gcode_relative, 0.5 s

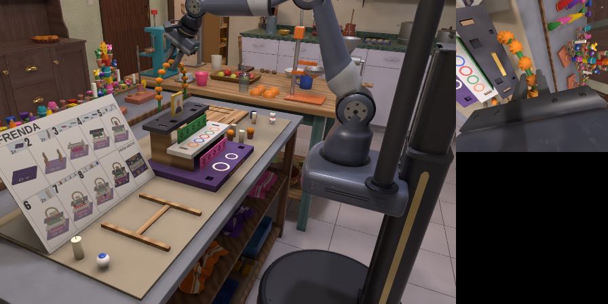R 682 72 346, 50 -1 -87, 87 0 50, 20. Base. Camera 14 1088 595, 36 -83 -44, -91 -41 4

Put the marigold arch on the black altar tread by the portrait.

G91 G1 X-9.2 Y25.5 Z-8.1 A0.0 B0.0 C0.0 S14.8
